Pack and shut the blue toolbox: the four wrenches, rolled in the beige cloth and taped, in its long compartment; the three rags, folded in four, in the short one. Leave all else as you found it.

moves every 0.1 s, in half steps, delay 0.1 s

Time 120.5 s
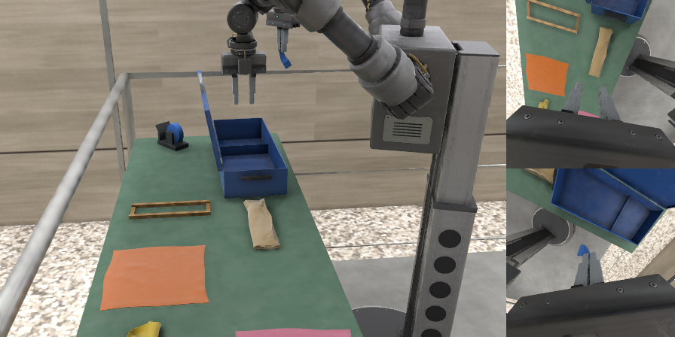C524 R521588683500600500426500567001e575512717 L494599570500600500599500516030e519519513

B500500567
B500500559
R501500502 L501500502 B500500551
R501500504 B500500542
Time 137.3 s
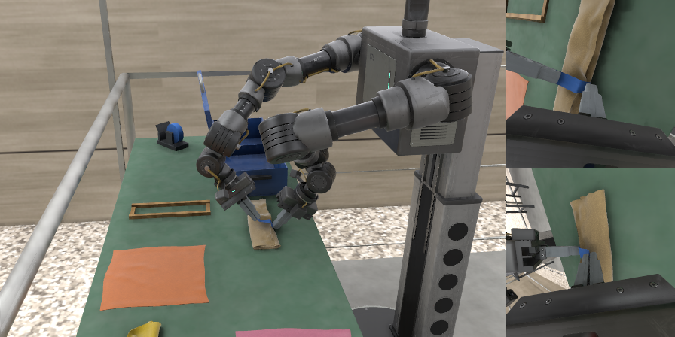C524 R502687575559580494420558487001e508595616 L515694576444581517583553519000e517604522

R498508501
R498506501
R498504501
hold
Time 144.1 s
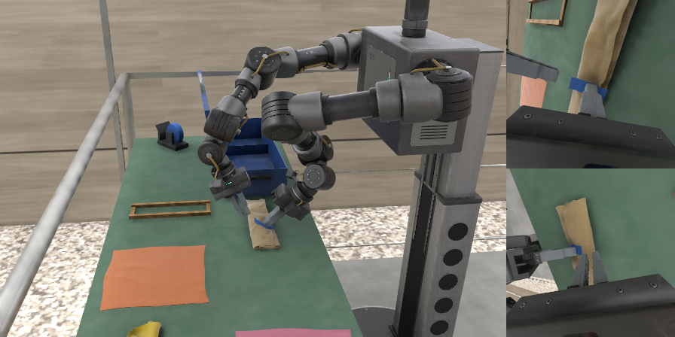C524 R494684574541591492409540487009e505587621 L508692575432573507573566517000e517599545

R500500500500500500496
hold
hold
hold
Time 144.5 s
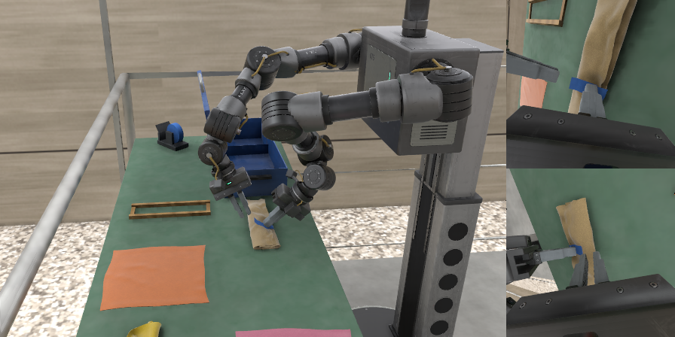C524 R494684574541591492409540487005e505587621 L508692575432573507573566517000e517599545

hold
R500500500501500502500 L502494499
R500500500501500502495 L504484499
R500498500501500502500 L508476500
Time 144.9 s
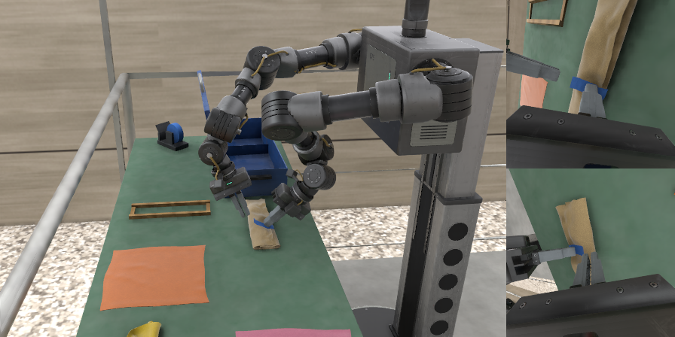C524 R494684574541591493409540487000e504587622 L508691575433573507573566517000e517599546

R502498501501500504500 L512472499e504472540
R502498501501500504500 L519476493499500498500e504464545
R502500501502500506500 L523478486503502497500e503468528
R504500499502500508500 L529480478507504494500e499476502
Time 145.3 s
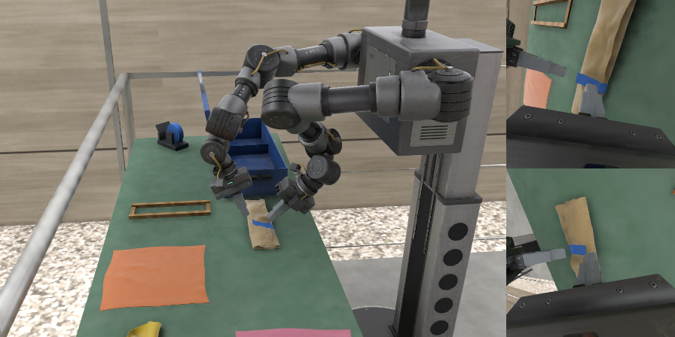C524 R494684575539592493408538488000e504586622 L511686574433574508574565517000e517593552

R508502498503500510500 L532482471508504492500
R512502499504500514500 L530484465510502489500
R515502500504500515500 L530482463510502489500e487476452
R515502500503500518500 L527484462507502488500e487476419
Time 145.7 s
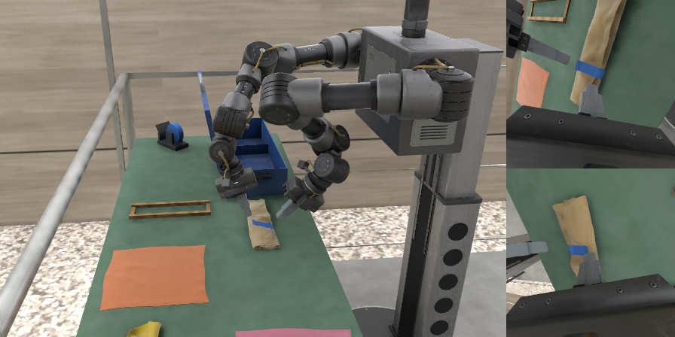C524 R496684574530595495405530489000e503584624 L518682567438577515579559519000e516589548

R517502502503500520500 L523484461507502488500e488490362
R516500500503500520500 L522484457509500485500e499508304
R514502498503500520500 L521484453510500485500e530528271
R512502499502500516500 L519482456511500487500e553540281
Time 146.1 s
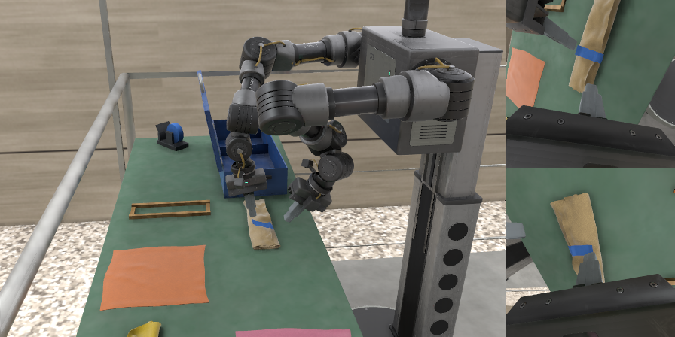C524 R499684575516599497402516489000e502581626 L523678559447582519584549522000e514586522

R510502499504500514500 L516484460510500489500e566536319
R507502502503500510500 L512488474506502490500
R505506505500500508500 L508492483504502493500
R501510504500500506500 L504496493
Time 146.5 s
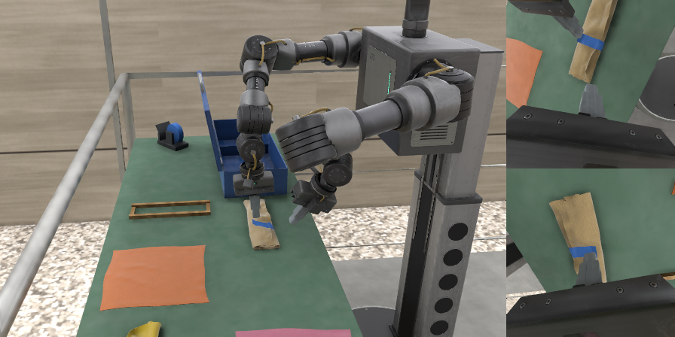C524 R501685575507600499401507489000e503580625 L526676551453585524588541524000e525592485

R502514501502500506500
R502516499502500506500
R502516499
R502516501499500504500
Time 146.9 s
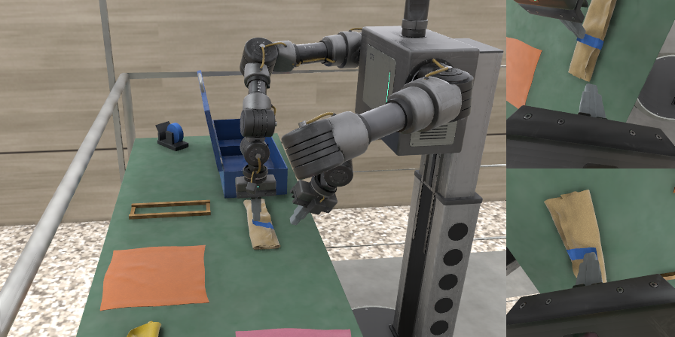C524 R502688575502600500401502489000e503582625 L526675550454585525588540524000e528593480

R502516501
R501512502501500504500e501518502
R500508500e500518500
Re499514504
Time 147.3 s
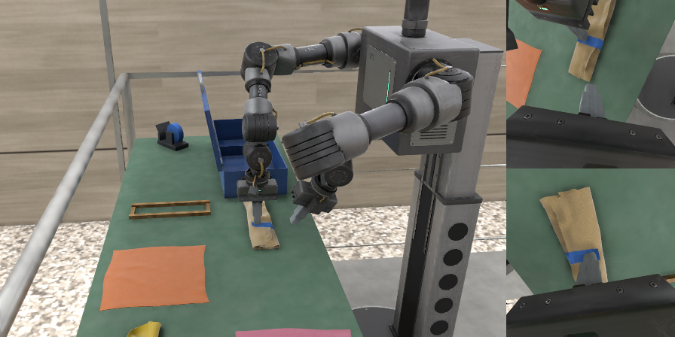C524 R502691575500600500401500489000e503585624 L526675550454585525588540525000e528593480

hold
R500500500 L500498500
hold
hold
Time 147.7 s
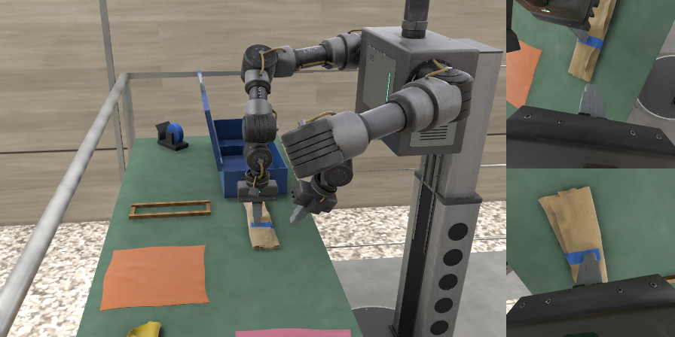C524 R502692575500600500401500489000e503587625 L526675550454585525588540524000e528593480

R500502500
R500504500
R500506500
R500506500
R500506500
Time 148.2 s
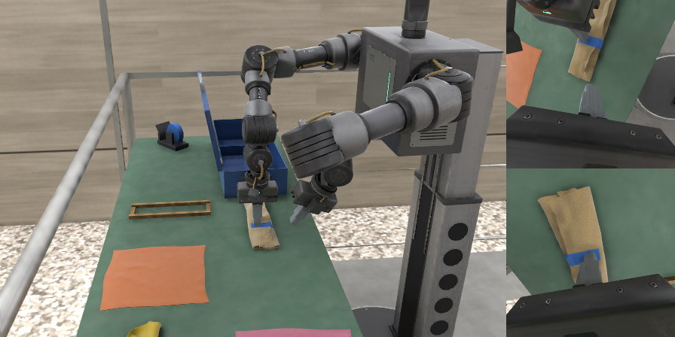C524 R502692575500600500401500489000e503587625 L526675550454585525588540524000e528593480

hold
hold
hold
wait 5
R501492502
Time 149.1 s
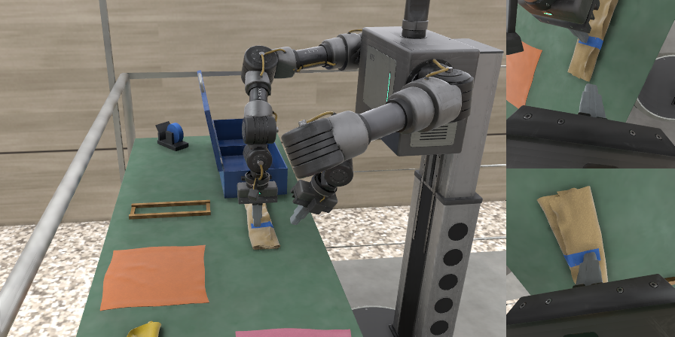C524 R502693575500600500401500489000e503587625 L526675550454585525588540524000e528593480

R502480501
R502472501
R502470499500500500514
R502478501500500500513
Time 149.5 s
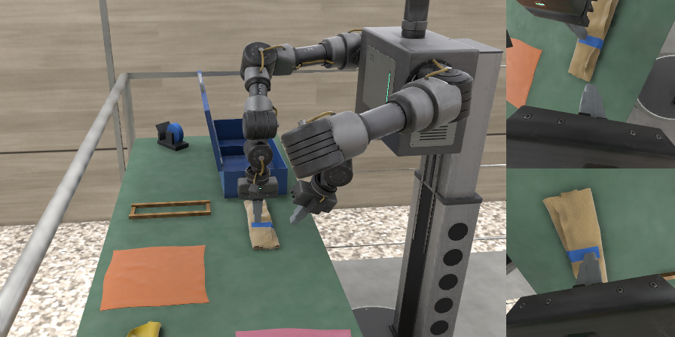C524 R502688575500600500401500489000e503585625 L526675550454585525588540524000e528593480

R505484503500500500540
R505488505500500500535
R508490506500500500540e499488504
R510492508500500500540e499488504
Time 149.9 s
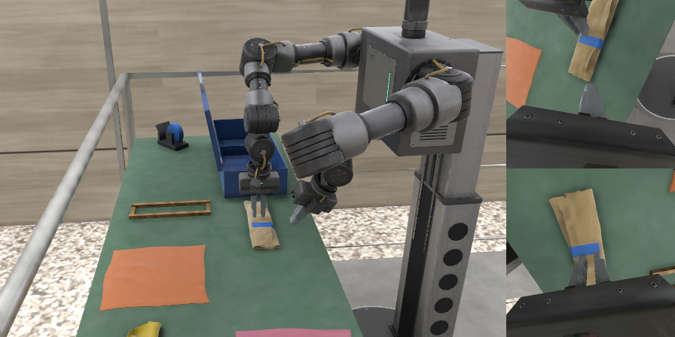C524 R503685576500600500401500489014e502582627 L526675550454585525588540524000e528593480

R510494506500500500540
R507496504500500500540
R505496505500500500540
R503496503500500500529
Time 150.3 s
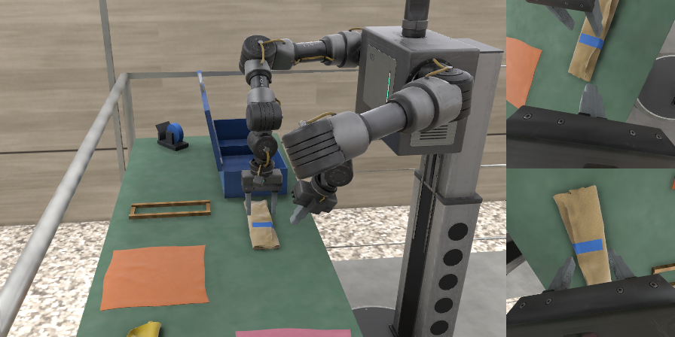C524 R505684577499600500401499489068e502580627 L526675550454585525588540525000e528593480

hold
hold
hold
R500508500
R500516500
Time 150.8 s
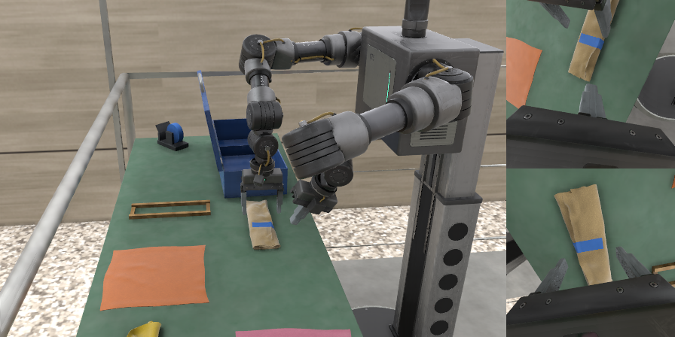C524 R505683577499600500401499489090e502580628 L526675550454585525588540524000e528593480

R500522500500500500503
R502526499
R501530502
R499532502500500500494
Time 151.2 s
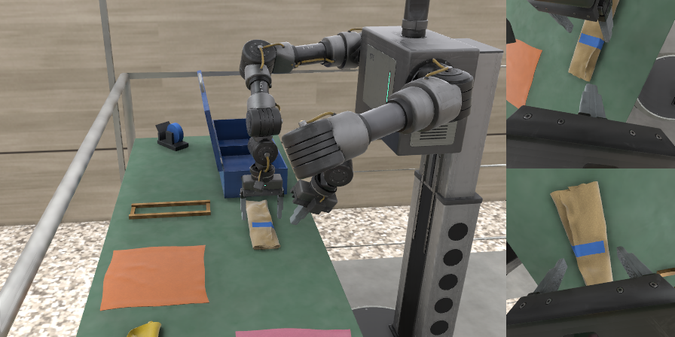C524 R505689577500600500401500489093e502583627 L526675550454585525588540524000e528593480

R501530502
R500524500500500500493
R500518500
R500512500
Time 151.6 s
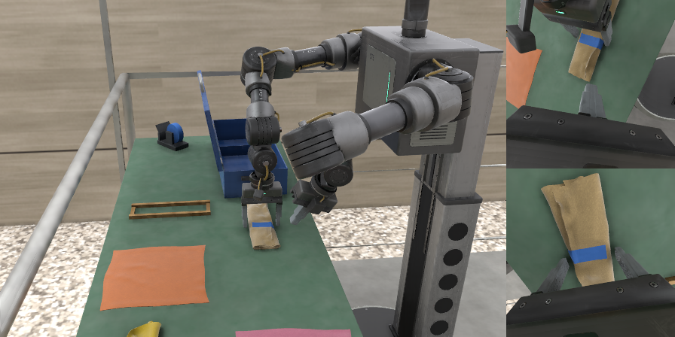C524 R505695577500600500401500489086e503588626 L526675550454585525588540524000e528593480

R500506500
hold
hold
R501500502500500500497
hold
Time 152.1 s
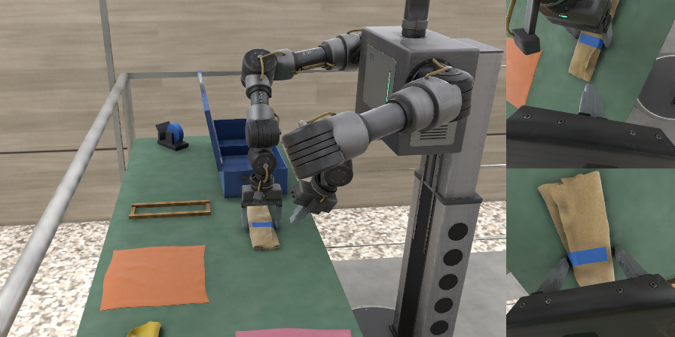C524 R505696577500600500401500489086e503590626 L526675550454585525588540524000e528593480

R500500500500500500507
R502500499500500500494
hold
hold
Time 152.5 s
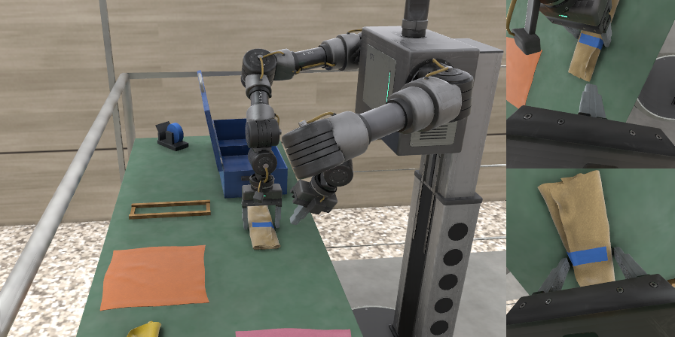C524 R505696577500600500401500489083e503590626 L526675550454585525588540524000e528593480

hold
R500500500500500500493
hold
R500500500500500500492
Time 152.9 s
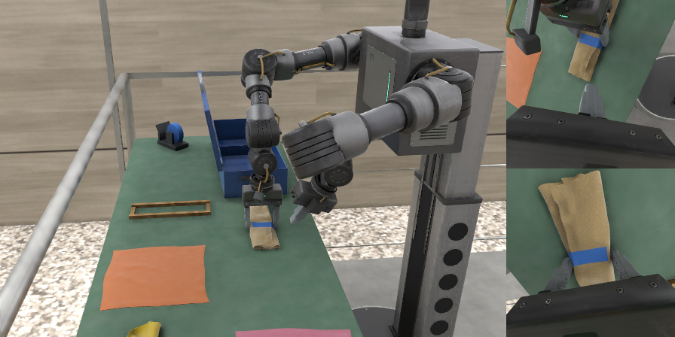C524 R505696577500600500401500489070e503590626 L526675550454585525588540524000e528593480

hold
R500498500500500500497
hold
R500500500500500500495
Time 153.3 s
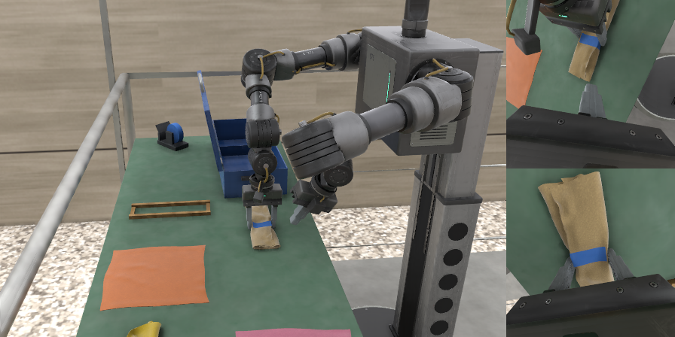C524 R505696577500600500401500489059e503590626 L526675550454585525588540524000e528593480

hold
hold
hold
hold
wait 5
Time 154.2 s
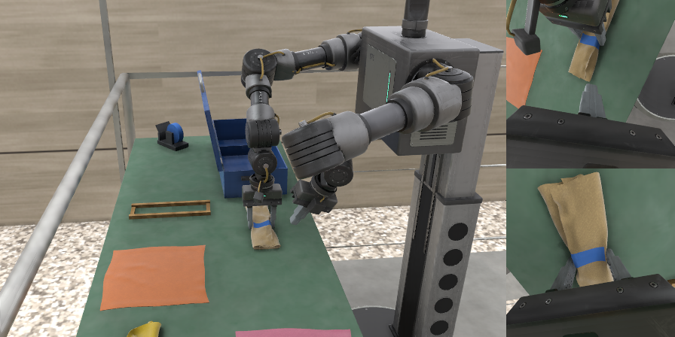C524 R505696577500600500401500489054e503590626 L526675550454585525588540524000e528593480

hold
hold
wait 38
R500500500500500500494
hold
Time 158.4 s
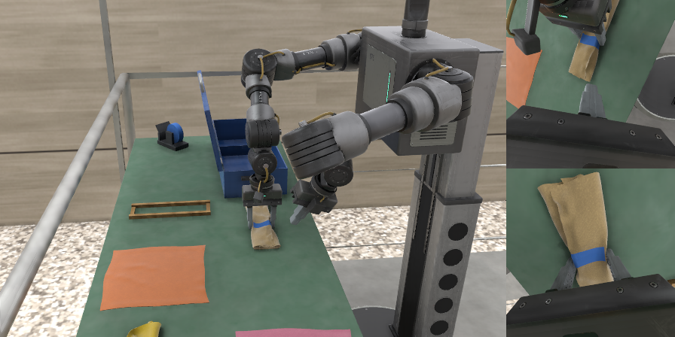C524 R505696577500600500401500489054e503590626 L526675550454585525588540524000e528593480

hold
hold
R501498502498500501496
hold
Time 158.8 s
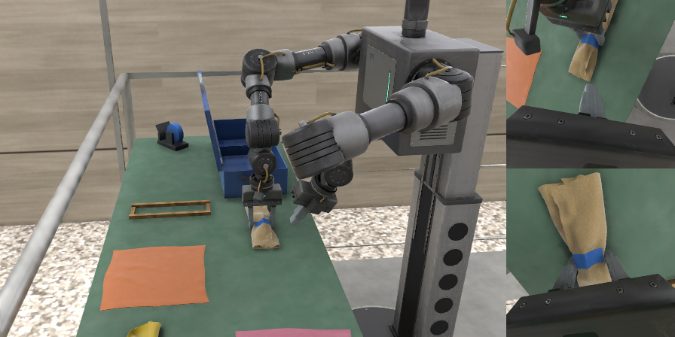C524 R505696577500600500401500489048e503590626 L526675550454585525588540524000e528593480

hold
hold
hold
hold
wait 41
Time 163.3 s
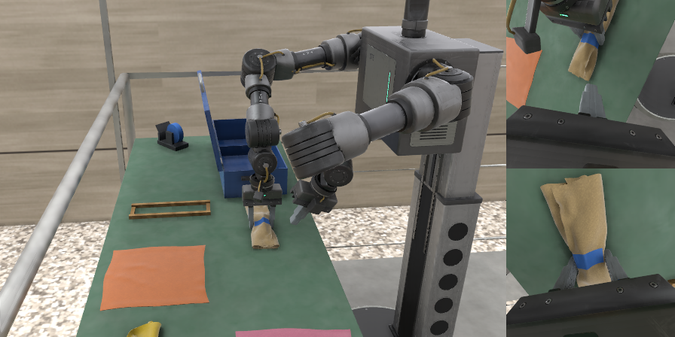C524 R505696577500600499401499489048e503590627 L526675550454585525588540524000e528593480

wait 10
R500498500500500500495
hold
hold
R502498499
R502498499500500500492
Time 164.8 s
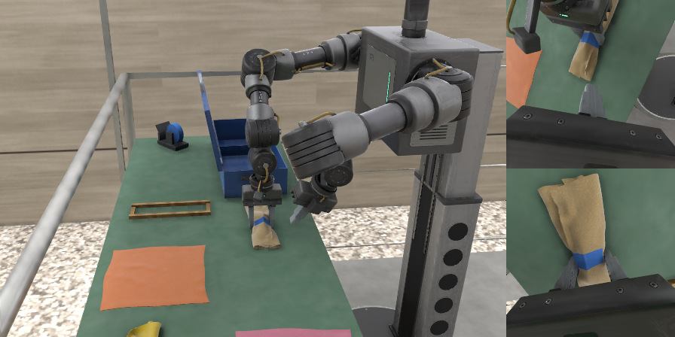C524 R505696577500600499401500489047e503590627 L526675550454585525588540524000e528593480

hold
R500498500500500500490
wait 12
R500496500
hold
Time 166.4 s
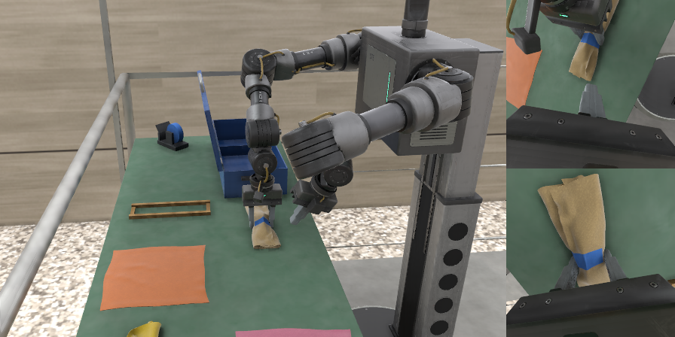C524 R505696577500600500401499489046e503590627 L526675550454585525588540524000e528593480

R500494500
R502490499
R502486499
R500482500
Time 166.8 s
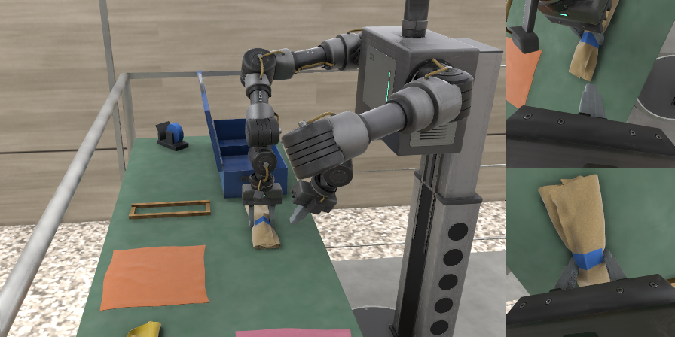C524 R505695577500600499401500489046e503589627 L526675550454585525588540524000e528593480

R500478500
R500476500
R502478501
R501482502
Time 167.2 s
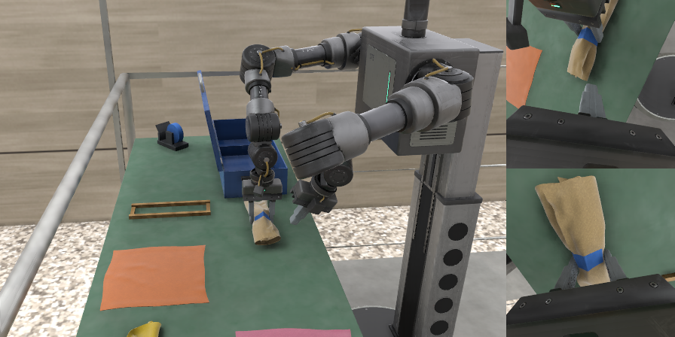C524 R505691577499600499401499489046e502587628 L526675550454585525588540524000e528593480

R500488500
hold
R502496499
hold
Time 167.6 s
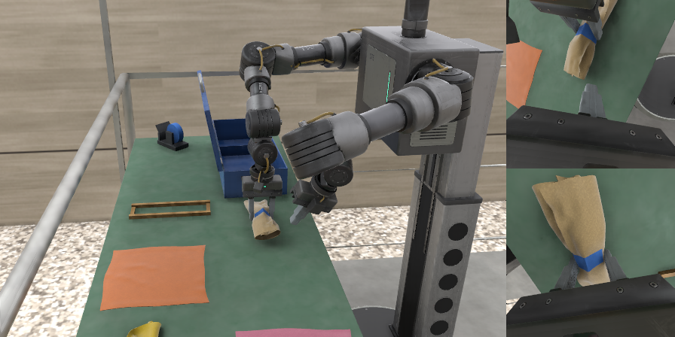C524 R505689577500600500401500489046e502585628 L526675550454585525588540524000e528593480

hold
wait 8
R500504500
R500510500
R500514500
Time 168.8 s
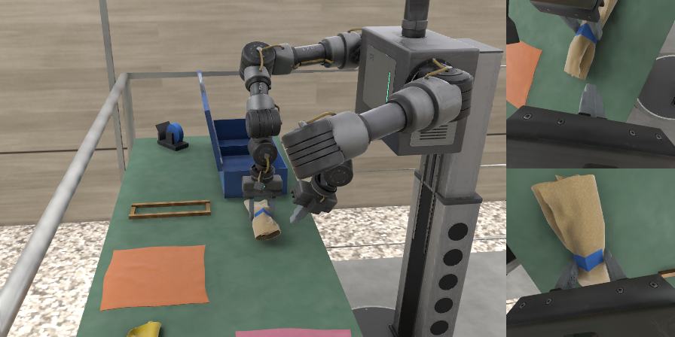C524 R505689577500600500401499489046e502585628 L526675550454585525588540524000e528593480

R500516500
R501518502
R501518502
R500512500
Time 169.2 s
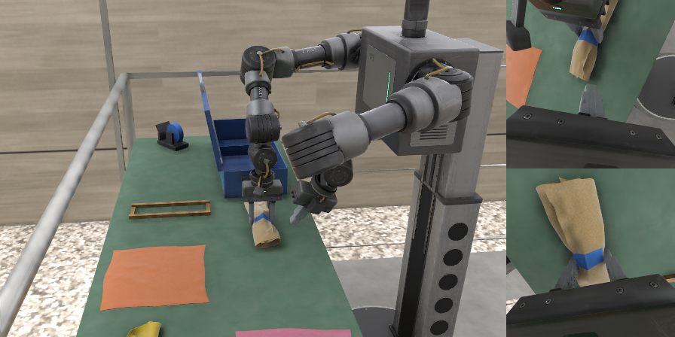C524 R505693577500600500401500489046e502588627 L526675550454585525588540524000e528593480

R500508500500500500505
R500504500
R500504500500500500514
R500502500500500500509
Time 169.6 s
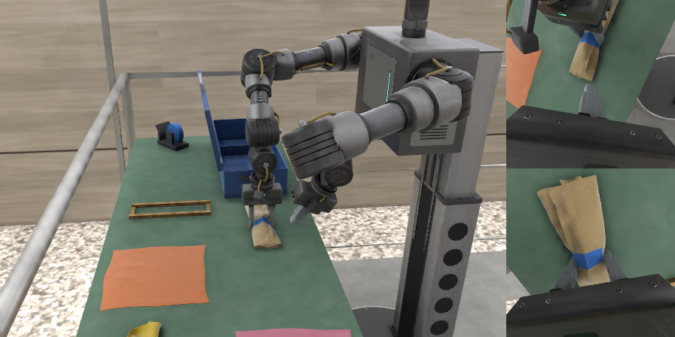C524 R505695577499600500401499489046e503590627 L526675550454585525588540524000e528593480

R502500501500500500511
hold
R500500500
hold
